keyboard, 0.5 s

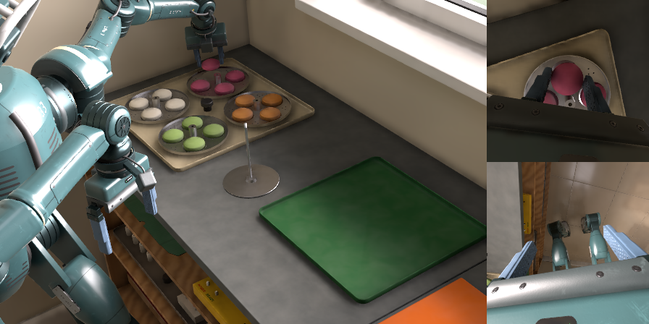R -271 830 1072, 0 100 0, -55 0 -84, 110. L -183 1004 2033, 0 94 35, 100 -2 4, 52. Base. Camera 1824, -5 55 83, 100 9 0

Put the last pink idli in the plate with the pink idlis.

L> a1 f30 x2
